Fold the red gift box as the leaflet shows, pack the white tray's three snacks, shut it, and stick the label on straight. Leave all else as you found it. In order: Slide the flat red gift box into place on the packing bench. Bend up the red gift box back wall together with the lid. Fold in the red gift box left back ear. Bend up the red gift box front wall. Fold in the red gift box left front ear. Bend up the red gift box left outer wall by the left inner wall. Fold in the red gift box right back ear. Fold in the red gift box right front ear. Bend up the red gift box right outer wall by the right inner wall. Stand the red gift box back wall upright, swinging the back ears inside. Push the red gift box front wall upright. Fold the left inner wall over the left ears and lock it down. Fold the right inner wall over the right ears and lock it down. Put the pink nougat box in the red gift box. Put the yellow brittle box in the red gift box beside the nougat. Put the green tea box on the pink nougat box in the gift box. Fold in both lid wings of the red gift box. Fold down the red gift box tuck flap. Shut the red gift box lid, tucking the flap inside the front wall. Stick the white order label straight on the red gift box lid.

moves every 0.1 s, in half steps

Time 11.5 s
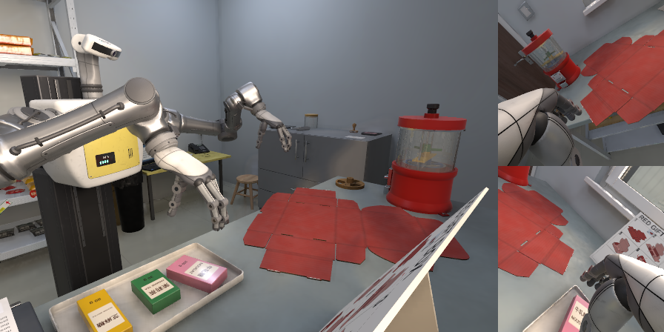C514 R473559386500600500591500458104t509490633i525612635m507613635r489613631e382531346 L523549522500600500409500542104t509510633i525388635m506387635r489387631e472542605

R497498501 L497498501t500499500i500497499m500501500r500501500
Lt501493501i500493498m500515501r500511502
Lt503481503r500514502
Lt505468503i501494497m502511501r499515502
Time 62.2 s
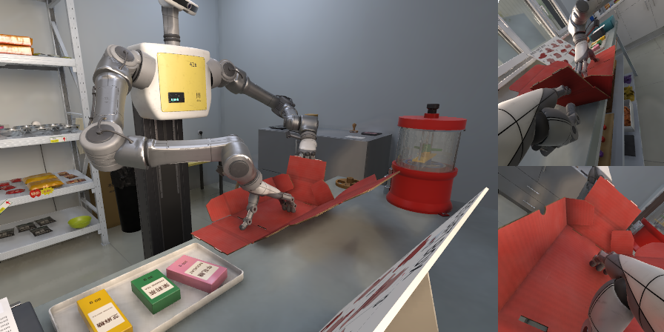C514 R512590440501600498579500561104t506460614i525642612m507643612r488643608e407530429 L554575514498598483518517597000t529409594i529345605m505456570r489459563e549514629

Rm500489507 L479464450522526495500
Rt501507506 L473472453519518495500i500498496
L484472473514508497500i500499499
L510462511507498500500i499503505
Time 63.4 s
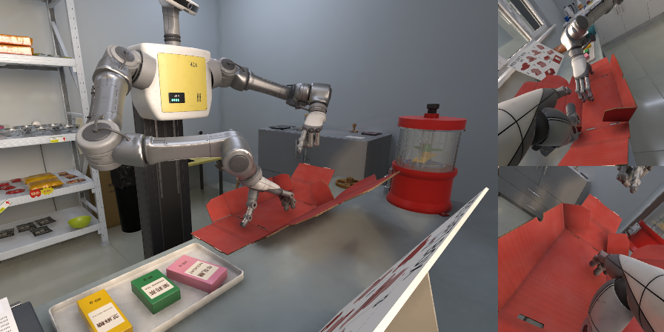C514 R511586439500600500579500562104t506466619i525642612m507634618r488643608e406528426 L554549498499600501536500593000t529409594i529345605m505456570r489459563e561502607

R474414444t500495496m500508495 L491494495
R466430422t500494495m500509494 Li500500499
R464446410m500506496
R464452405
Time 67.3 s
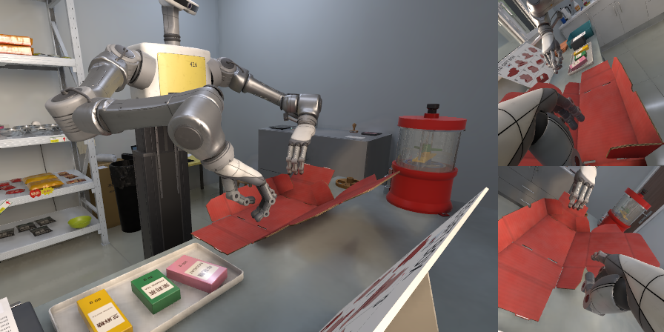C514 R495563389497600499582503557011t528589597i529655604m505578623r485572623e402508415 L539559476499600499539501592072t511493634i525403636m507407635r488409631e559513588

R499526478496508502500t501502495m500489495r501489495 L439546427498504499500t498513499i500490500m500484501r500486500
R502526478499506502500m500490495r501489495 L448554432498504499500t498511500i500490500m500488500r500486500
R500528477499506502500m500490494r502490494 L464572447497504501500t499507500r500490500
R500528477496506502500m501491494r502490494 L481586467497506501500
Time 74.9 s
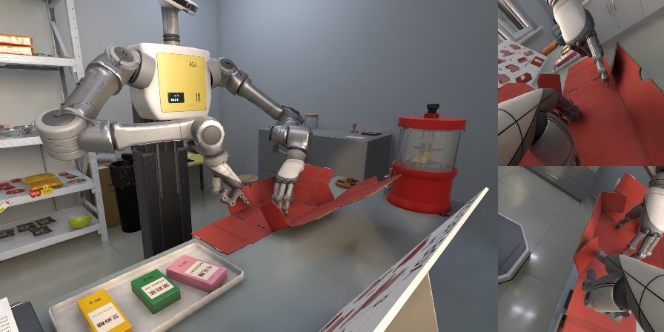C514 R477579436471593479576536554000t529591594i526662595m506543570r489540563e388520420 L528584461500600498544502590099t509507634i525393636m506390635r488391631e548529571

Ri494502497 Lt500497500
Ri501499502 Lt500498500i500499500
Ri509495508
R499500497501502498500i509491512
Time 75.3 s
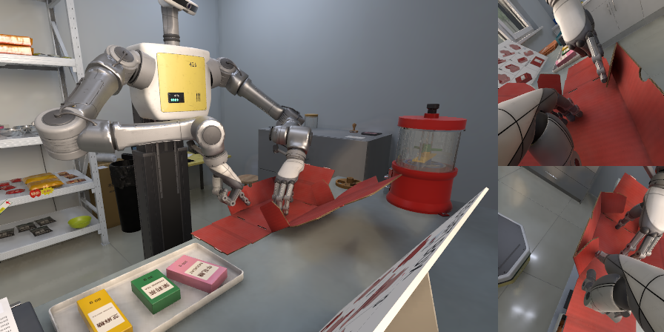C514 R477579436471593480576536554000t529591594i528660598m506543570r489540563e388520420 L528584461500600498544502590100t509507633i525392636m506390635r488391631e548529571

R493498477506510490500i509490512
R484498457513520480500i508491510
R467500454514526473500i504491508
R450502462513528475500i498497503 Lt500498501
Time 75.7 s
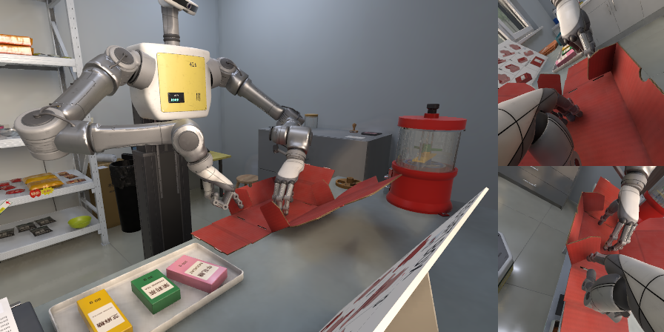C514 R473579428483598491588519544000t529591594i536647612m506543570r489540563e377520420 L528584461500600498544502590100t509508633i525392636m506391635r488391631e548529571

R436502477509528477500i494504496
R430508495506530478500i494507493
R429518508505532477500
R432526519504534479500i499502497
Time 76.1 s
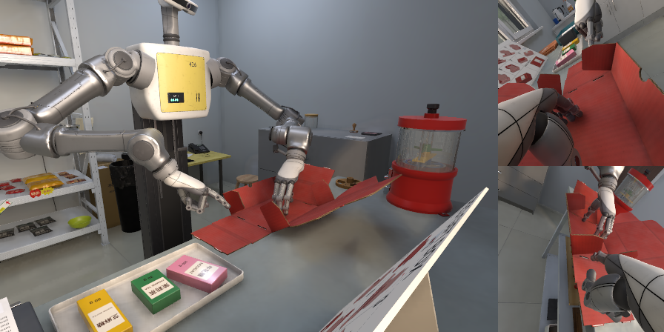C514 R459581427498600498597502523000t529591594i529654605m506543570r489540563e353521428 L528584461500600498544502590100t509507634i525392636m506391635r488391631e548529571

R434528523504534479500 Lt500497501
R436530524504532479500i500501499 Lt500496501i500501500
R438532525502532478500
R441538523500532477500e423552617 Lt500493501i500502501m500503501
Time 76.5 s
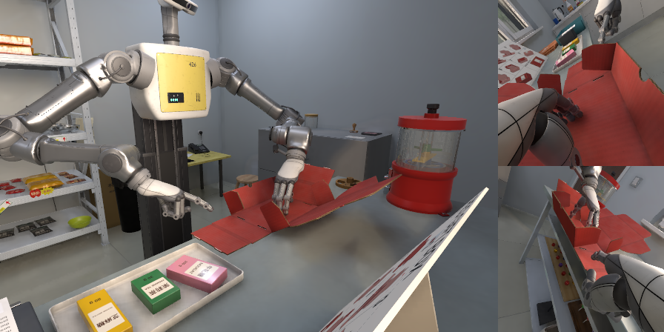C514 R446587432514599499599486499000t529591594i529655604m506543570r489540563e332527445 L528584461500600498544502590099t509507634i525393636m506391635r488391631e548529571

R456558515498532477500 Lt500492501i500502501
R472578507498532477500 Lt500493501
R490586501496530476500 Lt500494501i500501500m500503501
R505578496495528481500 Lt500494501
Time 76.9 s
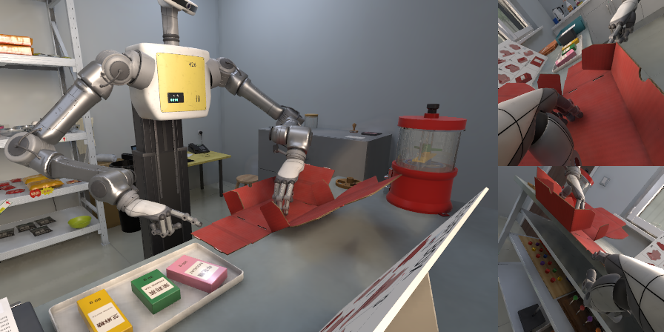C514 R442603432530595493593469478000t529591594i529655604m506543570r489540563e325542471 L528584461500600498544502590099t509507634i525394636m506390635r488391631e548529571

R529546487496520488500 Lt500495501m500502501
R547510477498510496500 Lt500496501i500499500
R541470471498496499500
R525446471500482500500 Lt500497501
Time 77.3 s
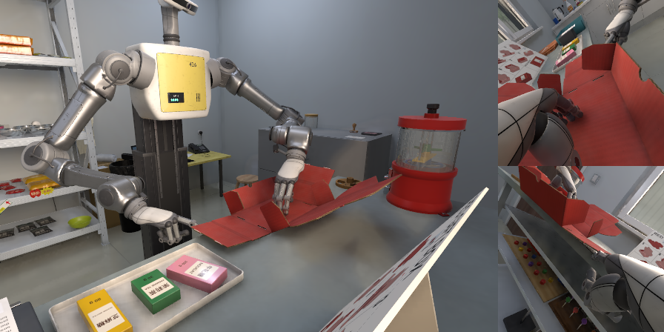C514 R449602427533594491591466476000t529591594i530654606m506543570r489540563e332549475 L528584461500600498544502590099t509507634i525393636m506390635r488391631e548529570

R524432473500474500500
R532428475500470500500i498502498 Lt500496501
R539430479501468506500 Lt500494501i500501500
R542430481501466510500i498502498e538396366 Lt500494501
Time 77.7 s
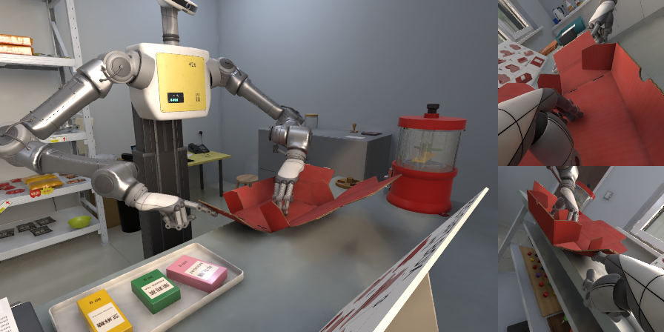C514 R456588422532595498595468496000t529591594i527654605m506543570r489540563e333532449 L528584461500600498544502590099t509507634i525394636m506391635r488391631e548529571

R544434485501466514500i500502497 Lt500494501
R545436492500466519500i502503497 Lt500494501
R544440501498466522500i504503497 Lt500496501
R544446508497468524500i506502497 Li500499500
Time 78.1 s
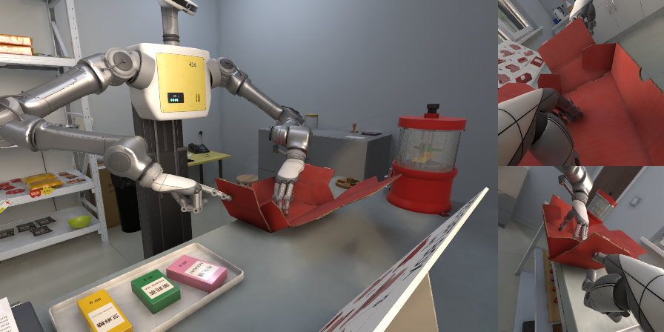C514 R464576420518598503596482520000t529591594i529656604m506543570r489540563e345513427 L528584461500600498544502590099t509507633i525394636m506391635r488391631e548529571

R547452515495468523500i506502497 Lt500497501
R548460520496472521500i505503495
R548470529495480520500i502504495
R535474527494490517500i498504494 Lt500495501i500501500
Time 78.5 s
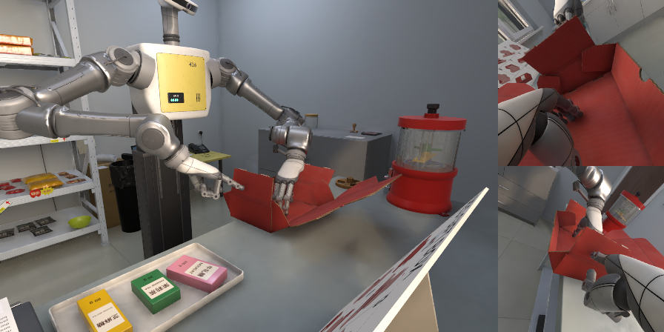C514 R473569424503600501593497537000t529591594i533657602m506543570r489540563e361507418 L528584461500600498544502590099t509507634i525393636m506391635r488391631e548529571

R503468502496498510500i494504494 Lt500494501m500502501
R471458478501506503500i492503494 Lt500493501i500501500
R458448465500508500500i492498501 Lt500494501
R464440464500506500500i496493508 Lt500495501
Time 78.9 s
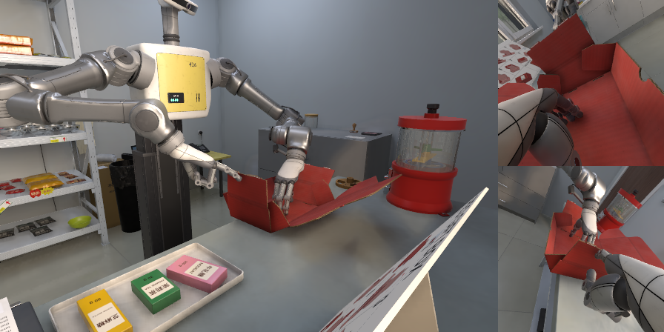C514 R469561421500600500594500534000t529591594i524659598m506543570r489540563e359500416 L528584461500600498544502590099t509507633i525393636m506390635r488391631e548529571

R484436476500500500500i502495507 Lt500496501m500502501
R501442491500496500500i509496506 Li500499500
R506464499i507497504 Lt500497501
Ri503500500 Lm500501501
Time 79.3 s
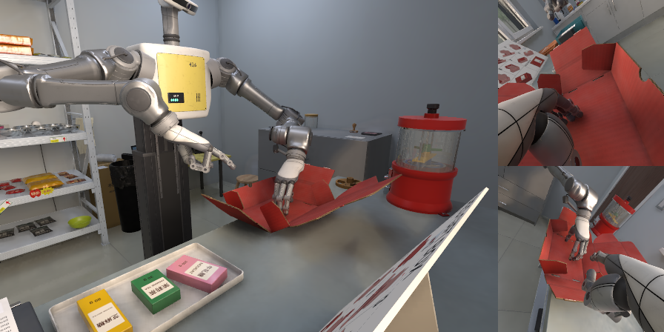C514 R467550417500600500594500535000t529591594i530652607m506543570r489540563e357493415 L528584461500600498544502590099t509507634i525393636m506390635r488391631e548529571

Ri499502498
Lt500495501i500501500m500502501
Lt500493501i500502500
Lt500493501m500503501
R502500504 Lt500493501
Lt500495501m500502501
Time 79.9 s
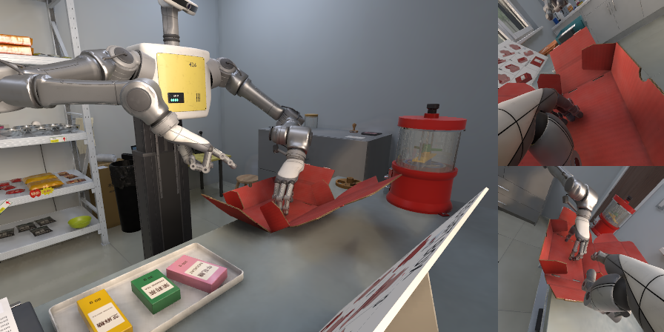C514 R467550417500600500594500535000t529591594i529655605m506543570r489540563e357493415 L528584461500600498544502590099t509507633i525394636m506390635r488391631e548529571

Lt500496501i500499500
hold
Lt500497501i500499500
Rt499497505i499496505m500499502r500499503 Li500499500m500501501
R520496503500494500500t489455536i496471522m499502539r499500538
R546494505500486500500t486437539i496468523m501531565r499534567
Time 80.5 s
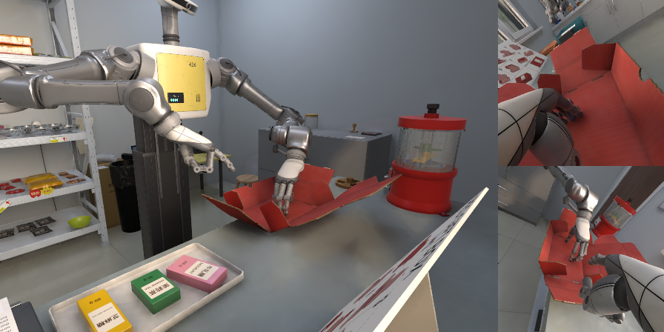C514 R470550417500600500593500538001t523570617i527638620m505538593r489535587e359494414 L528584461500600498544502590099t509507634i525393636m506391635r488391631e548529571

R567492506500480500500i497472518 Lt500495501i500501500m500502501
R574492506500478500500i499485509 Lt500494501i500502500
R574492506500478500500t498487502i500488507 Lt500494501
R573492507500478500500t498488500i500489504 Lt500494501
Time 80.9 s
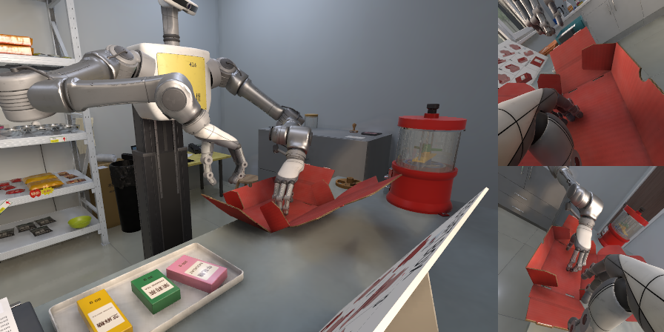C514 R485549418500600501585500552052t515526634i525615634m507573635r488574631e376497411 L528584461500600498544502590099t509507634i525394636m506390635r488391631e548529571

R574490506500478500500i500488502 Lt500495501i500499500
R574490506498478499500t500497500i500490501 Lt500496501
R574492506498478499500t501504500i500491500 Lt500497501
R573492507500478500500i500490500 Li500499500m500501501
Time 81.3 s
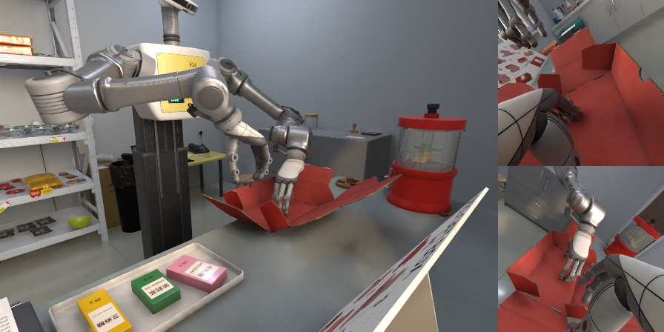C514 R500547419500600501576500565049t514522634i525600635m507573635r488574631e395499411 L528584461500600498544502590099t509507634i525393636m506391635r488391631e548529571

R573496507500478500500i500489500
R570504505498480499500t501503500i500489500 Lt500496501m500502501
R553524505498484499500t500503500i500490500 Lt500494501i500502500
R531548503498490499500t500503500i500490500 Lt500493501i500503500m500503501
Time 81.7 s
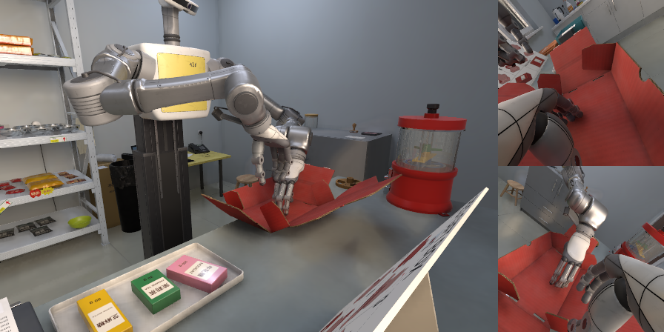C514 R513550420500600501566500575038t515526634i525587635m507574635r488574631e413500414 L528584461500600498544502590099t509507634i525394636m506390635r488391631e548529571

R512564500i500490500 Lt500492501
R503568499i500489500 Lt500493501
R499560502t500504500i500499500m500499500e507524511 Lt500495501i500499500m500503501
R499552502t501515497i499496499m500496499 Lt500496501m500502501
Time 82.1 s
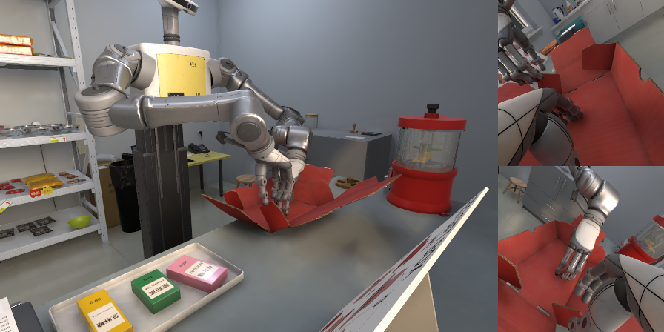C514 R514564420500600500565500576030t515529634i525578636m507573635r488574631e416506417 L528584461500600498544502590098t509507633i525394636m506390635r488391631e548529571

R499548502t500499500i500497500m500501500 Li500498500
R499546502t499496500m500502500 Lt500497501
R500532500
hold
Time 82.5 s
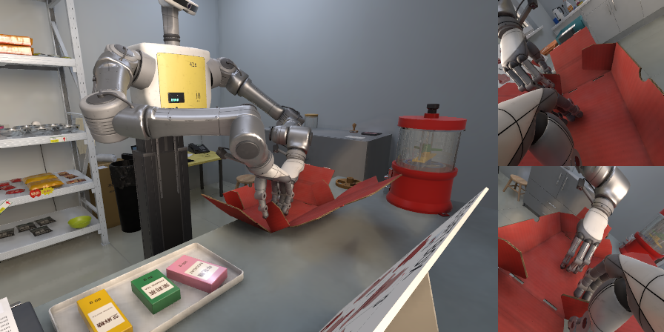C514 R514572420500600500566500576029t515528634i525574636m507574635r488574631e416510419 L528584461500600498544502590099t509507634i525393636m506390635r488391631e548529571

hold
Lt500495501i500501500
Lt500495501m500502501
hold
Lt500495501
hold
Lt500496501
R498500499
Lt500497501i500499500
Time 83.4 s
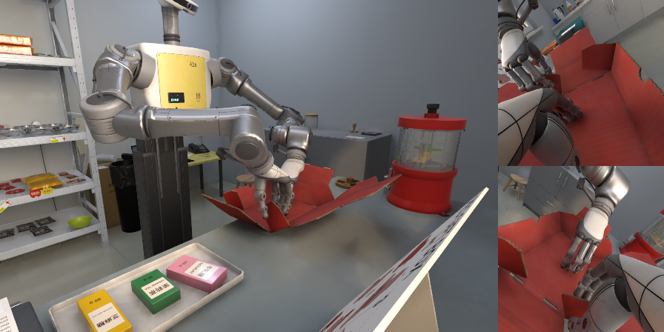C514 R514572420500600500566500576030t515528634i525574636m507574635r488574631e416510419 L528584461500600498544502590099t509507634i525394636m506390635r488391631e548529571

hold
R501498503i500498500m500498500r500499500 Lt500496501i499500500
R502498504500504500500t500503501i500495500m500495500r500496500 Lt500493501i500503500m500503501
R502498504500508500500i500495500 Lt500490502i500504501m500504501
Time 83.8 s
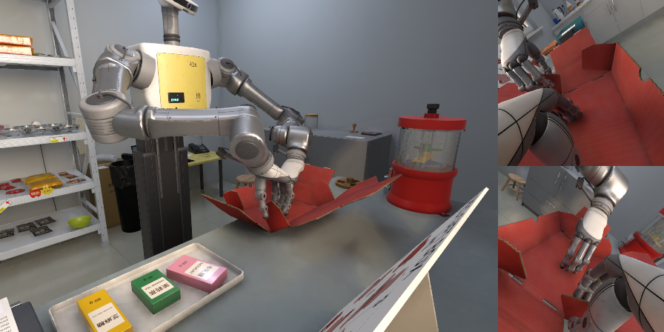C514 R514572420500600500567500574025t515529634i525571636m507571635r488572631e416510419 L528584461500600498544502590098t509507634i525395636m506390635r488391631e548529571

R501500503500508500500t501504500i500494500m500495500r500496500 Lt500489502
R502500504500508500500t501505500i500494500m500495500r500496500 Lt500491501i500501500m500504501
R502500504500508500500t501505500i500494500m500495500r500496500 Lt500493501
R502498504500508500500t501504500i500494500m500495500r500496500 Lt500492501
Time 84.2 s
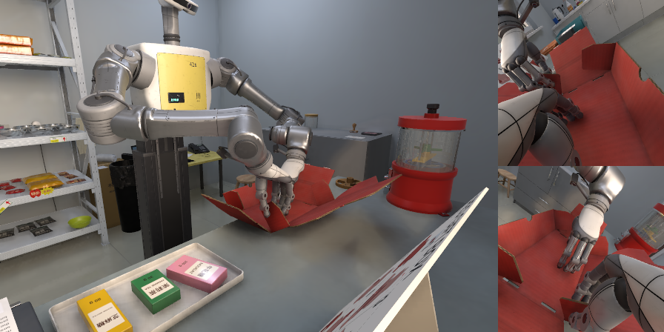C514 R515572421500600500571500570013t516535634i525563636m507565635r488567631e415511419 L529584461500600498544502590098t509507634i525395636m506390635r488391631e548529571

R502498504500508500500t501505500i500494500m500495500r500496500 Lt500494501i500499500m500503501
R502500504500510500500t501505500i500494500m500495500r500496500 Lt500495501
R502500504500510500500t501505500i500494500m500495500r500496500 Lt500496501i500498500
R501500503500508500500t501505500m500495500r500496500 Lt500497501m500502501
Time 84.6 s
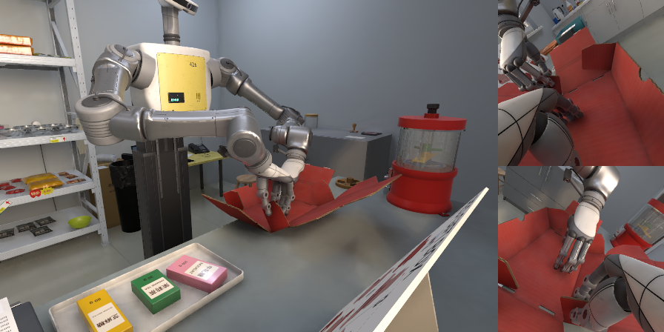C514 R515572422500600500575500566003t517539635i525557636m507559635r488562631e413511419 L528584461500600498544502590098t509507634i525394636m506390635r488391631e548529571

Rt501505500m500495500r500496500
Rt500506498i499495498m500499499r500494500 Li500499500
Rt501513495i498491497m499498498r500491500
R498502503498502499500t502520492i497488495m499496497r500497499 Lt500496501i500501500m500502501
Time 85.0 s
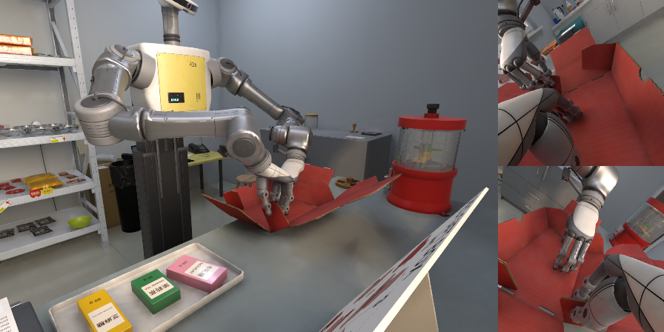C514 R515572422500600500577500564000t517540635i525554636m506557635r488557633e413511419 L528584461500600498544502590099t509507634i525393636m506390635r488391631e548529571

R489506514491506495500t502521491r500496498 Lt500494501m500503501
R476512527486508489500t502522492i497489495m500495498r501495498 Lt500493501i500502500
R469516535484506488500t502521492r501496498 Lt500494501
R467522534484504488500t502520492i498488495 Lt500494501
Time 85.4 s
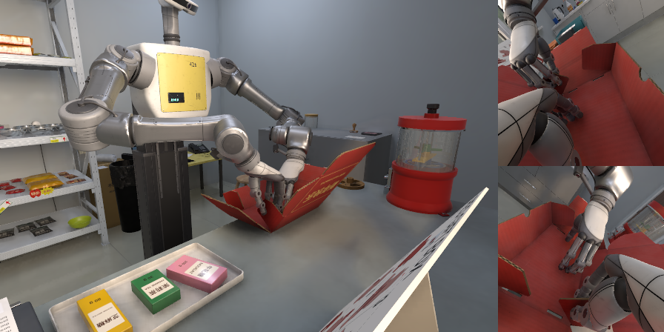C514 R512573426507599491579500561000t517542634i524555636m507557635r489558632e404515418 L528584461500600498544502590098t509507634i525394636m506390635r488391631e548529571

R469528530482500487500t502520492r500495498 Lt500496501i500499500m500503501
R473532525482494484500t502520492r500497499e454528509 Lm500502501
R481530516481486481500t502520492e464522508 Lt500497501i500498500
R489528510478480482500t502520492r500497499
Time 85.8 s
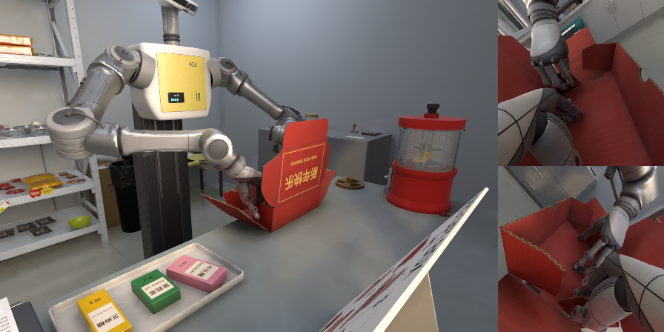C514 R508579430519596478576499565000t517542634i526555636m507556634r489557631e394520420 L528584461500600498544502590099t509507634i525393636m507390635r488391631e548529571

R495530504482482484500t501520492
R497536501487488487500t501520493i496487495m500497499 Lt500495501i500502500m500503501
R498540499493494493500t502520493m500496499 Lt500492501i500503500
R500544500495496497500t502520492m499496498 Lt500491501i500503500
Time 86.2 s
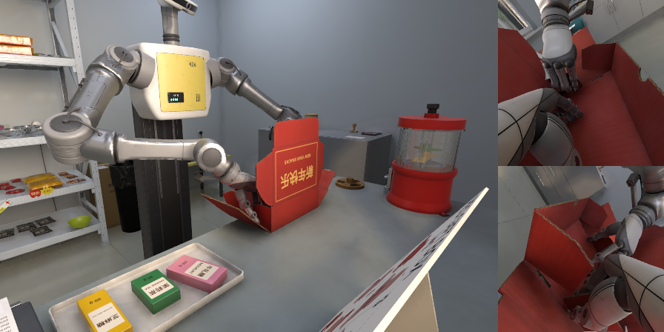C514 R507583431532590470570499572000t517541634i525555636m507555634r489554631e390524422 L528584461500600498544502590098t509506634i525395636m506390635r488391631e548529570

R498534499t502521492 Lt500492502
R499534497499500502500t502521492r500499500 Lt500494501i500499500
Rt502522492 Lt500496501
Rt502522492 Lt500497500i500498500
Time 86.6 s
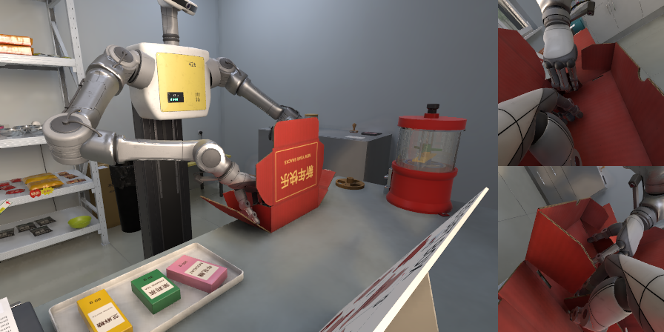C514 R507583431533589470569499572000t517540635i524553635m506554634r489554631e390524422 L528584461500600498544502590098t509506634i525394636m506389635r488391631e548529570

Rt502522492r500499500 Lm501503501
Rt502522492 L501508506502498501500
Rt502522492 L500474507502490501500t500498501i500499500m501502501
Rt502522492r500499499 L496434510501482503500t500501500i500497499m500501500r501499500
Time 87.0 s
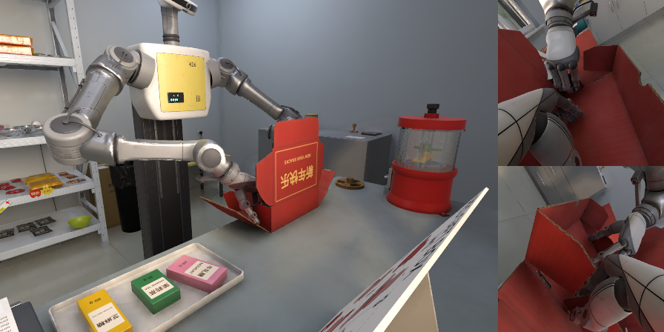C514 R507583431533590470569499572000t517540635i524553635m506554633r489553631e390524422 L528583462500600499541501591096t510504634i525393636m507391636r488391631e548529571

Rt502522492 L492402509497474501500t499504500m500498500r501498500
Rt502522492r500499500 L485402512496468500500i500497500
Rt502522492 L479430515491462499500r500499500
Rt502522492 L471458517487458499500t500501500
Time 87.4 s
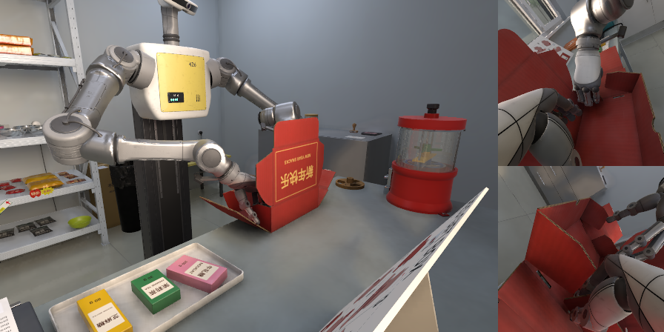C514 R507583431533590470569499572000t517540635i524553635m506554633r489552631e390524422 L525563465501600493516507599103t509508633i525389635m507389636r489389631e549529576

Rt502522492 L464478520484456499500
Rt502522492 L464484520482456498500
Rt502522492r500499499 L464488520482456498500
Rt502522492 L464490520483456497500
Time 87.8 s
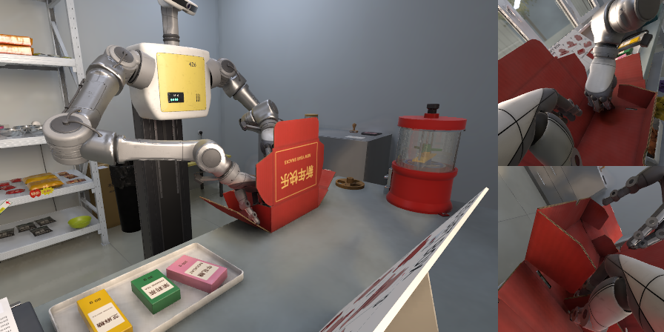C514 R507583431533590470569499572000t517540635i524553635m506554633r489552630e390524422 L517559469506598481484520597103t509508634i525389635m507389636r489389631e537543581

Rt502522492 L462490519483456497500
Rt502522492 L462496519483458497500
Rt502522492 L466510517483460497500
Rt502522492 L474530512486464496500
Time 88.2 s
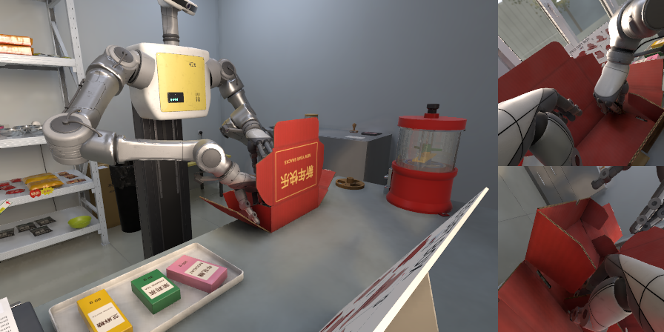C514 R507583431533590470569499572000t517540635i524553635m506554633r489552630e390524422 L510559473515595471456532584103t509508634i525389635m507389636r489389631e520557583

Rt502522492 L491556499492478498500
R498534496497500501500t502522492 L509566485
R497534498490500494500t502522492 L530544471
R493534500483500485500t502522492 L541516464
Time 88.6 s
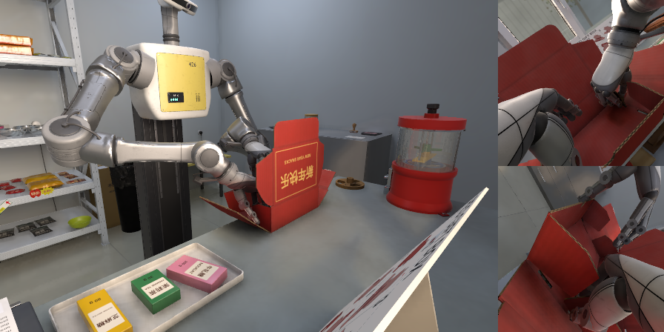C514 R507583431536587466569499572000t517539635i524553635m506554633r489552630e388526423 L513568469518594470451534580104t509509633i525389635m507389636r489389631e512561584

R493534500479500480500t502522492 L539498463e527484472
R492534502478500479500t502523491 L530494471
R490534501477500481500t503523491 L517494484
R489534503477502481500t503523491 Lt500497501
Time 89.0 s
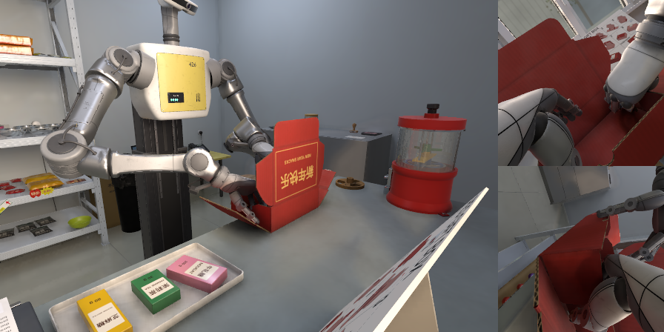C514 R507583432549575455569498572000t516538635i524552635m506553633r489552630e381536431 L518568464517594471451534580104t509511633i525389635m507389636r489389631e516558580

R489534503477502481500t503523491
R490534501478502482500t503524491
R493532500486500492500t503524491 Lt501495501
Rt503524492
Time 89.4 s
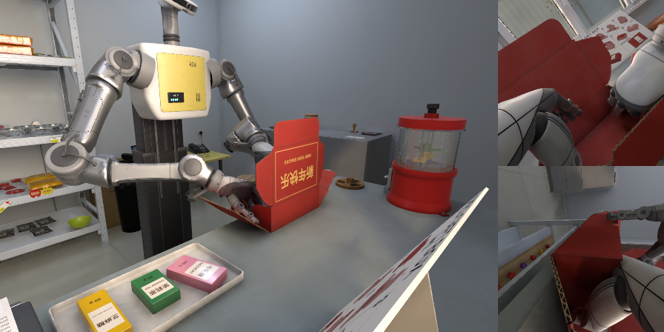C514 R507583432557563446569499572000t516538635i523552635m506553633r489552630e376544440 L518567464517594470451534580104t509510633i525389635m507389636r489389631e516558580

Rt503524491 Lt501495501
Rt503524492 Lt501495502
Rt503524491 L498492499i500502500m500501500r500502500
Rt503524491 L494462506t500497501i500506500m500505500r500505500
Rt503524491 L496434514500502500500i500508500m500508500r500508500
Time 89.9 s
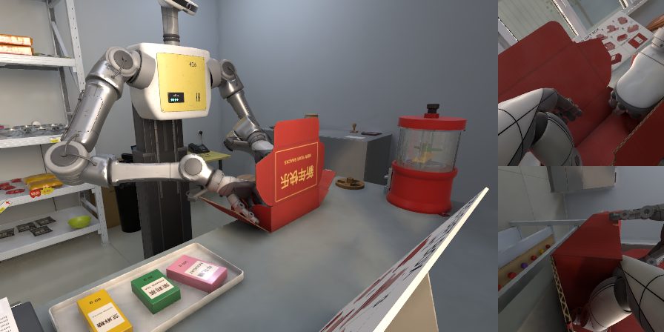C514 R507583432556563446569499572000t516538635i523552635m506553633r489552630e376544439 L518566464517594470451534580102t509509633i525391636m507390636r489390631e517558579

R492530498t503524491 L516428527502508501500t500499500i500509500m500510500r500510500
Rt503524491 L545440537503516499500i500510500m500511500r500510500e569460533
Rt503524491 L575458546503524499500t500501500i500511500m500511500r500511500
Rt503524491 L593474551503530502500t500498500i500499500m500499500r500505500
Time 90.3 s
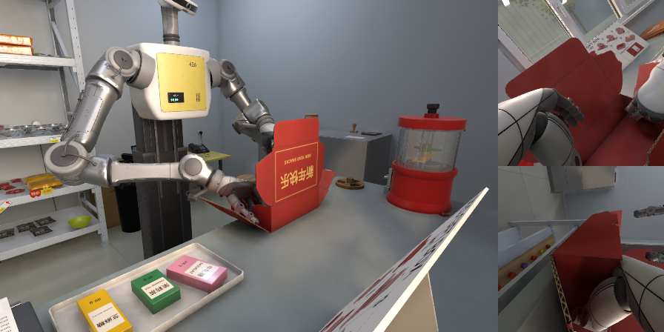C514 R507583432556563446569499572000t516538635i523552635m506553633r489552630e376544439 L524552471516594470458534584088t509507634i525404636m507403636r489402631e529550586

Rt503524491 L600478552503532502500t501486501i500503500m500500499r500503500
Rt503524491 L599478549502530501500t500499500i500502500m500502500
Rt503524491 L596480535502524501500t500500499m500505500r500503500
Rt503524491 L590484513499516502500t500500499i500503500m500505500
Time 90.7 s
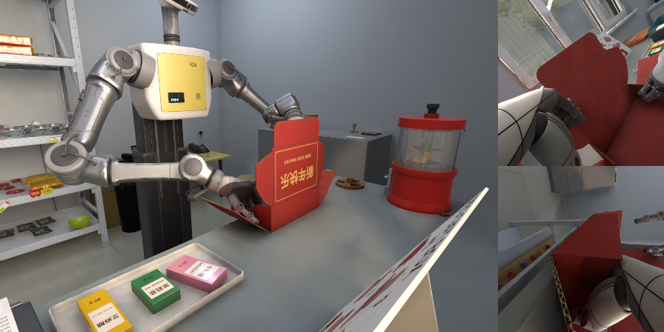C514 R507583432556563446569500572000t516538635i523552635m506553633r489552630e376544439 L547548482507595469480531593079t510503634i525408636m507406635r489407631e545533605

Rt503524491 L576488479497502501500t501493500m500504500
Rt503524491 L562494453497492501500t502491500
Rt503524491 L551496444498488499500t502490500
Rt503524491 L543496461497492498500t500493501i500505500m500503500
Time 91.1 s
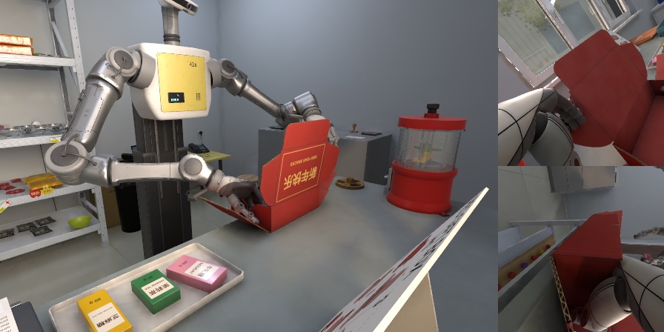C514 R507583432556563446569500572000t516538635i523552635m506553633r489552630e376544439 L560546476507595468479533592069t511495634i525410636m507410635r489411631e550528599

Rt503524491 L524498515501506498500t501481499i499512499m500505499
Rt503524491 L505500569506520499500t502470496i499518498m499507499
Rt503524491 L497502604507532500500t500501499i500495500m500496500
Rt503524491 L497506611511540502500m500493501
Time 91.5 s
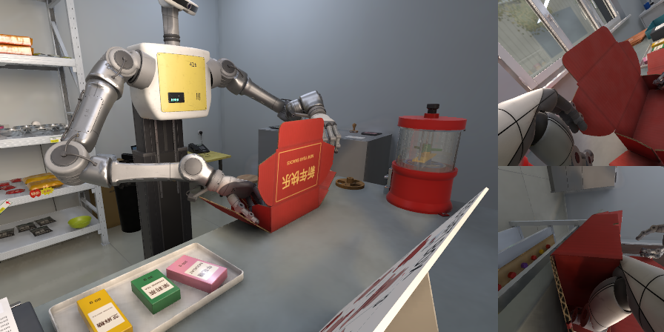C514 R507583432556563446569500572000t516538635i523552635m506553633r489552630e376544439 L564546486505595469490531594035t515471633i524423635m506417635r489410631e553518611

Rt503524491 L507512596511544502500
Rt503524491 L521514576512544500500m500498500
Rt503524491 L532516562512544500500
Rt503524491 L534518552510546499500
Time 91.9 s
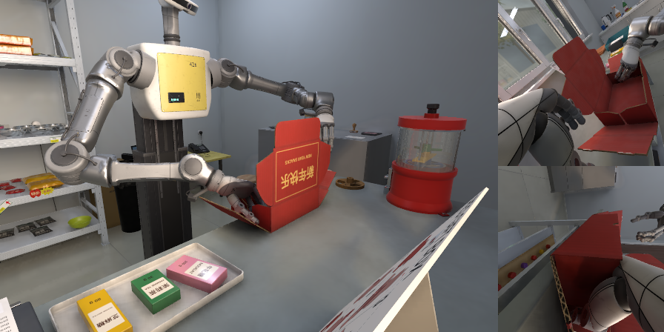C514 R507583432556563446569500572000t516538635i523552635m506553633r489552630e376544439 L568549503497597476520524595061t512487634i524411635m507410635r489410631e558495623

Rt503524491 L534520547510546499500
Rt503524491 L530526542509544501500
Rt503524491 L520554529503536502500
Rt503524491 L508584517500528504500
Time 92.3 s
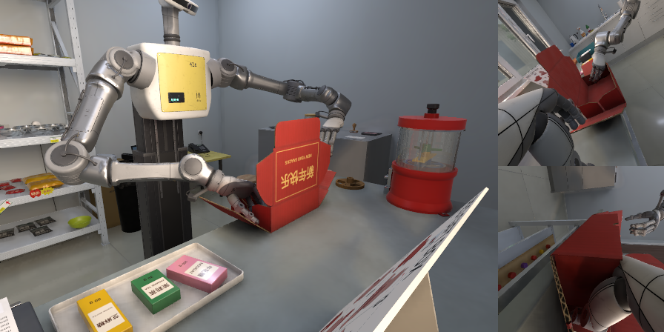C514 R507583432556563446569500572000t516538635i523552635m506553633r489552630e376544439 L574553512492598481545520587061t512488634i524411635m507410635r489410631e559497619

Rt503524491 L497594505497514505500
Rt503524491 L491580495496504502500
Rt503524491 L491546495497500501500
Rt503524491
